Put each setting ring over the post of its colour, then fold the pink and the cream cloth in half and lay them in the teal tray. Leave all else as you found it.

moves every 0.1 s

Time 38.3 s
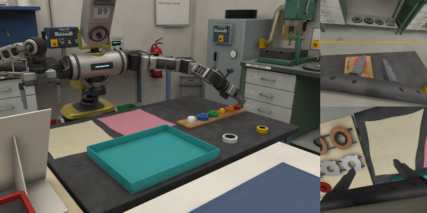C518 R390582508500600500580500561110e323547527 L602602593576560525531500405045e538568648

L508496451500518500500
L507497452500518500500
L507499452500518500500
L507501451499517500500
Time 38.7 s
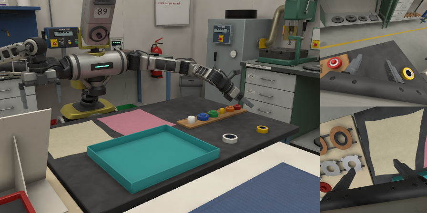C518 R390582508500600500580500561110e323547527 L606601572580560505506501400066e537569637

L507502451499517500500
L507504452500518500500
L506506452500518500500e493498472
L505507453500517500500
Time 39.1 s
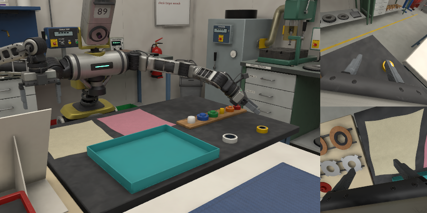C518 R390581508500600500580500561110e323546527 L609603551578561484480501402066e535569625

L505507457500516499500
L504506468500512500500
L503503480499507500500
L501501490499504500500
